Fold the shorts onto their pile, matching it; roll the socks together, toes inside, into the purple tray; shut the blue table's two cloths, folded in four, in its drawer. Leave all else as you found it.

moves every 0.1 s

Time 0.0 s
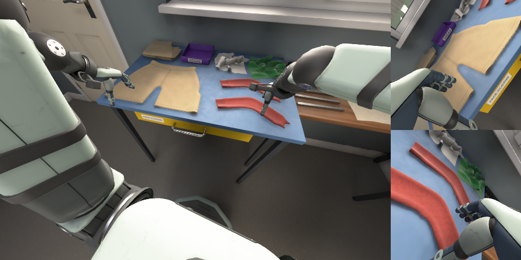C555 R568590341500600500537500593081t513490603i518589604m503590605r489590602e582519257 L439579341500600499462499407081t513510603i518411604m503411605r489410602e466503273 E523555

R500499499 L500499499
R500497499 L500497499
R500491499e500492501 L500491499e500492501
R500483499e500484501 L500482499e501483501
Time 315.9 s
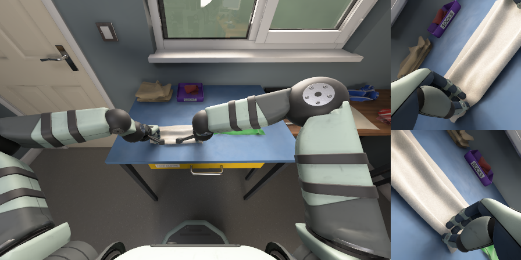C549 R504625344500600501493499600007t513528605i518547606m503548606r489542602e557539299 L458625342500600500493500400002t513468605i517454606m503454606r489456603e403551286 E500549

Rt500507500i500492499m500494500r500495500 Lt499492499i500508498m500506499r500506500
R501503498t500502499i500491498m500494500 Lt499492499i500507498m500506500
Ri499497499m500494500 Lt499494499
R501502499t500504498i499498499 Li500501500m500501499
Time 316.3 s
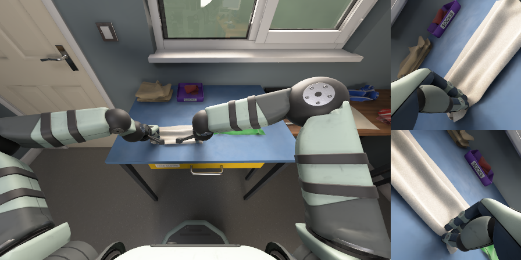C549 R504625343500600501493499600002t513527605i518543606m503541606r489538602e557539299 L458625342500600500493500400000t513467606i518459605m503458606r489461603e403551286 E500549

Rt501512497i499495498m500499498 L500503498t500487496i500505498m501504498
R501503499t501517496i499491497m501499498 Lt501481494i499508497m501506497
Rt502520494i499490496m501498498 Lt501480493i499509496
R501502499 Lm500504498
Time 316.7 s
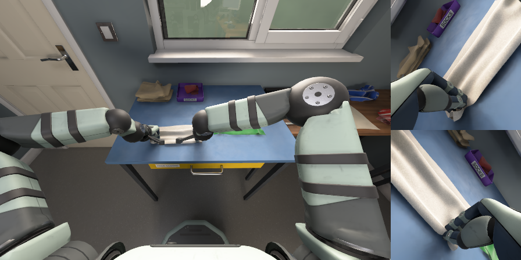C549 R504625343500600500493500600000t513532605i517542605m504542605r489538602e557539299 L458626342500600500493500400000t512461605i519458605m504460605r489461603e403551286 E500549

hold
hold
L500502499
L500503499
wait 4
L500502499
hold
hold
L500503499
hold
hold
L501498499t502487495i498507497m500501499r500498500
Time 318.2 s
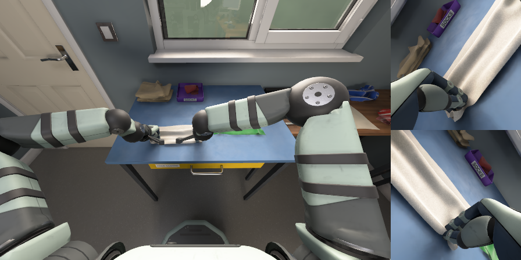C549 R504625343500600500493500600000t513532605i517542605m504542605r489538602e557539299 L458626342500600500493500400000t512461605i519458605m503461605r489461603e403551286 E500549

L501496499t501501499i499497500m500493501r499491501
L501494500500499501500t501516501i499484501m499484502r499478502
L501493500t501521500i500482500m500480501r500481501
L501494500t500520500i499485500m501485500r501489499
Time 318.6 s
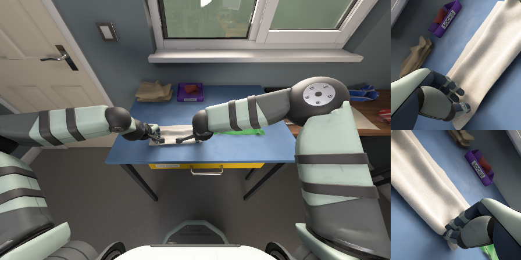C549 R504625343500600500493500600000t513532605i517542605m504542605r489538602e557539299 L458623342500600500494500400020t513476605i518443606m503443606r489442604e404550285 E500549

L501495501t500512499m501491499r501494498
Li500497499
L502497502r500497499
L502498503
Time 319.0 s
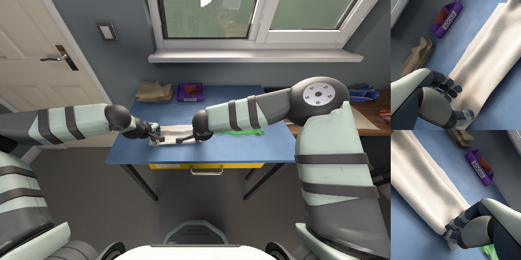C549 R504625343500600500493500600000t513532605i517542605m504542605r489538602e558539299 L458622342500600500494500400033t512484604i518438605m503437605r489438602e404549285 E500549

L503498504
L503499505
L504499506
hold
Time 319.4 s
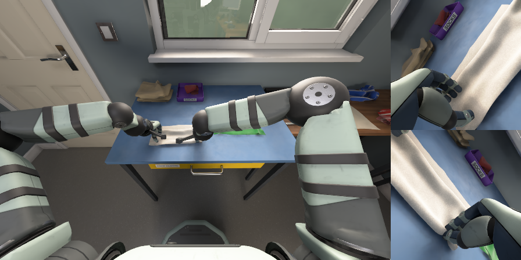C549 R504625343500600500493500600000t513532605i517542605m504542605r489538602e558539299 L459622345499600500494500400034t512484604i518438605m503437605r489437602e405549287 E500549

hold
hold
L500502498
L500504497
L500505497
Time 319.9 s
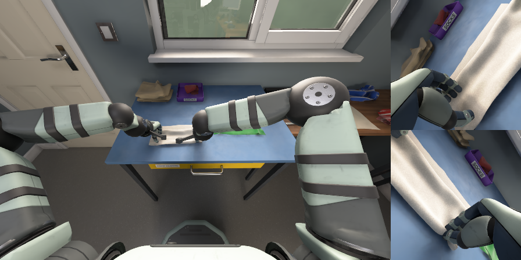C549 R504625343500600500493500600000t513532605i517542605m504542605r489538602e558539299 L459623344499600500494500400034t512484604i518438605m503437605r489437602e405549287 E500549

L500504497
L500504497501500499500
L500504497
L500503497
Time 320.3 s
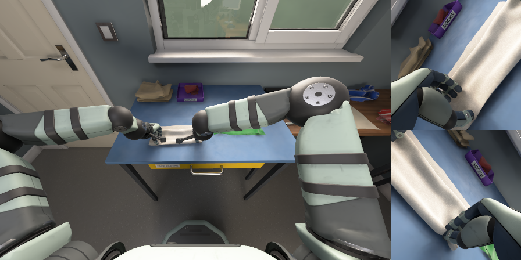C549 R504625343500600500493500600000t513532605i517542605m504542605r489538602e558539299 L459625343500600500494500400034t512484604i518438605m503437605r489437602e404550286 E500549

hold
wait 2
L501500500
L501501500
L501503500
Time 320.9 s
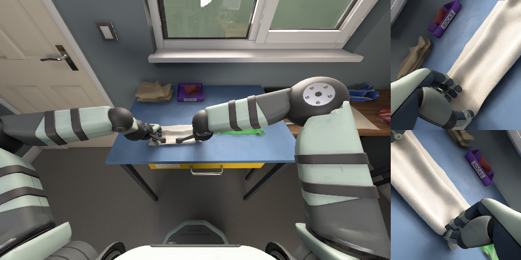C549 R504625343500600500493500600000t513532605i517542605m504542605r489538602e558539299 L459625343500600500494500400034t512484604i518438605m503437605r489437602e404551287 E500549

L501503499
L500504499
hold
Li499499501
Lm500499501
hold
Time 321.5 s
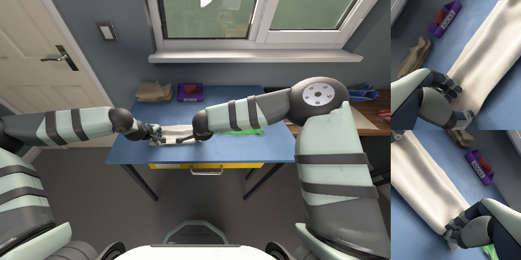C549 R504625343500600500493500600000t513532605i517542605m504542605r489538602e557539299 L459626344501600501494501400034t512485604i517438606m503438605r489437602e404551287 E500549

hold
Lt500498500i500502500m500501500r500502500
Lt500495500i500506500m500505500r500505500
L500503498
Lt500496500i500506500m500505500r500505500
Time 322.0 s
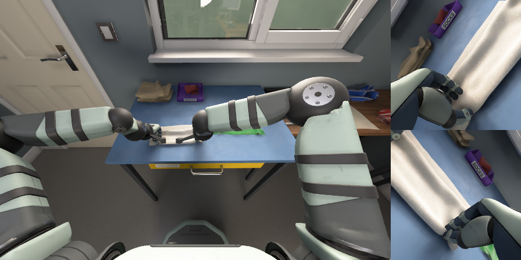C549 R504625343500600500493500600000t513532605i517542605m504542605r489538602e557539299 L459626344501600501494501400026t513481604i517443606m503442605r489442602e404551287 E500549

Lt500496500i500506499m500505500r500505500
L500504498t500496500i500506499m500505500r500505500
Lt500496500i500506500m500505500r500505500
Lt500496500m500504500r500505500
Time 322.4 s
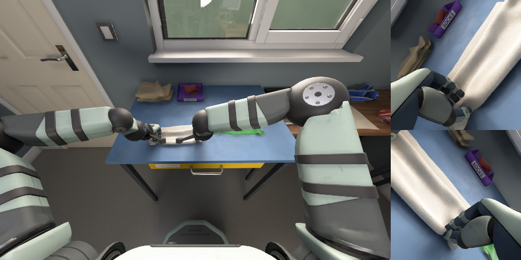C549 R504625343500600500493500600000t513532605i517542605m504543605r489538602e557539299 L459626344501600501494501400016t513478604i517449605m503449605r489448602e404551287 E500549

L501503499t500496500i500504500m500504500r500505500
Lt500495500i500505500m500504500r500505500
Lt500495500i500505500m500504500r500505500
Lt500495500i500505500m500504500r500505500
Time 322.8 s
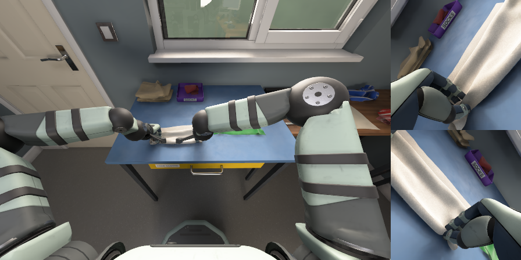C549 R504625343500600500493500600000t513532605i517542605m504542605r489538602e557539299 L459626344501600501494501400008t512474605i517454606m503453605r489454602e404551287 E500549

Lt500494500i500506499m500505500r500505500
Lt500493500i500506499m500505500r500505500
Lt500497499i500506498m500502499r500505500
Lt500494498i500502499m500502499r500504500
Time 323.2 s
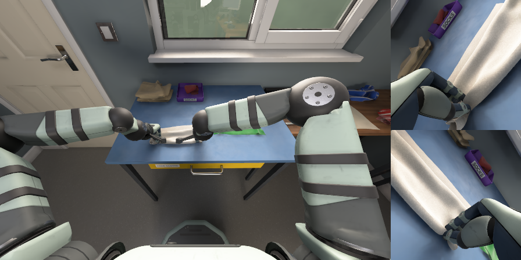C549 R504625343500600500493500600000t513532605i517542605m504542605r489538602e557539299 L459625344501600501494501400005t512473606i518458605m503454606r489460603e404551287 E500549

Lt501488496i500505498m500504498
L500503498t501482495i499508497m500505498
Lt502480494i499509497m501506498
hold
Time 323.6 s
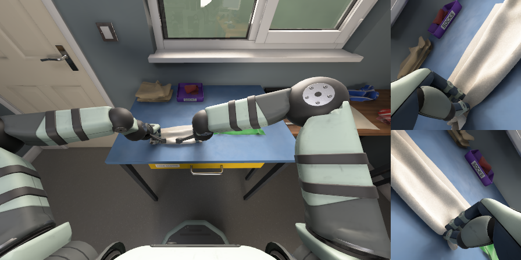C549 R504625343500600500493500600000t513532605i517542605m504543605r489538602e557539299 L459625344500600501494501400002t513471605i518457606m503454606r489462603e404551287 E500549

hold
Lt501483494i499509496m500506498
hold
hold
Li498510496
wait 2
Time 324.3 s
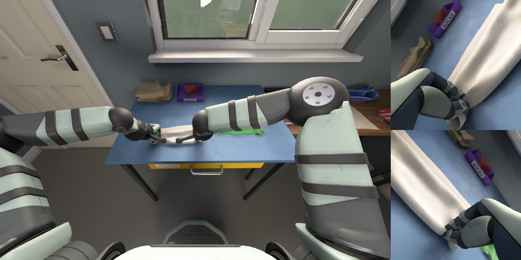C549 R504625343500600500493500600000t513532605i517542605m504543605r489538602e557539299 L459625344501600501494501400000t513469605i518458606m503456606r489462602e404551287 E500549

hold
L499504499
hold
hold
L500503499
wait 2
R501497499 L499498499
R501491500 L499493499
R501481500 L500484499499500501500t501483494m501505497
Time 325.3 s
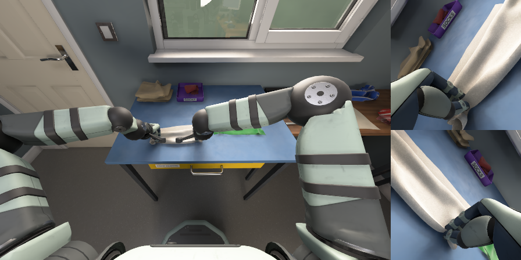C549 R504623343500600500493500600000t513532605i517542605m504543605r489538602e558538298 L459624343500600500494500400000t513469605i518457606m503456606r489462602e404550286 E500549

R501474500 L501477499
R501472500 L502475500
R501473502 L501476502
R500473505 L501476504
